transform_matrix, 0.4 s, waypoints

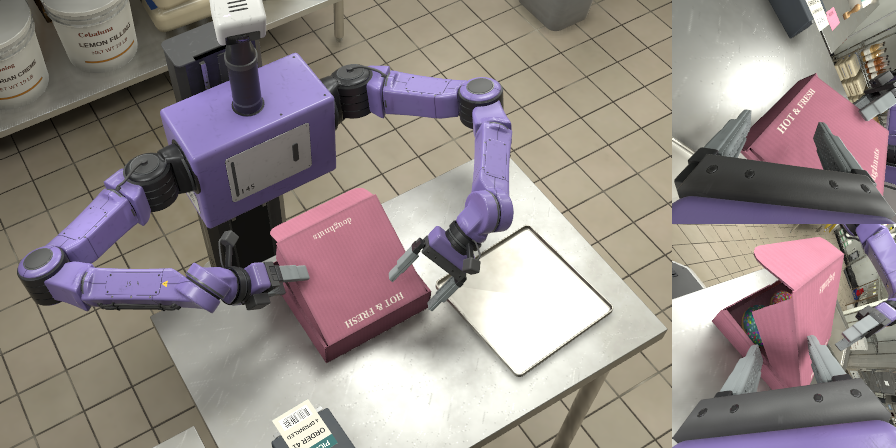R 423 -113 1018, -2 80 -59, 36 56 75, 64. L 559 84 1012, 0 -74 -67, -69 -49 54, 88. Base. Camera 1240 -462 2440, -51 28 -81, 51 86 -2
right matrix: -0.933 0.358 -0.022 0.423 0.196 0.560 0.805 -0.113 0.301 0.747 -0.593 1.018; gripper: 0.064
left matrix: 0.726 -0.687 -0.004 0.559 -0.463 -0.485 -0.742 0.084 0.508 0.541 -0.671 1.012; gripper: 0.088
base: 0.000 0.000 0.000

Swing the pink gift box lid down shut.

right matrix: -0.933 0.358 -0.022 0.423 0.196 0.561 0.804 -0.113 0.301 0.746 -0.594 1.018
left matrix: 0.735 -0.678 0.002 0.550 -0.454 -0.494 -0.742 0.064 0.504 0.544 -0.671 0.983; gripper: 0.090
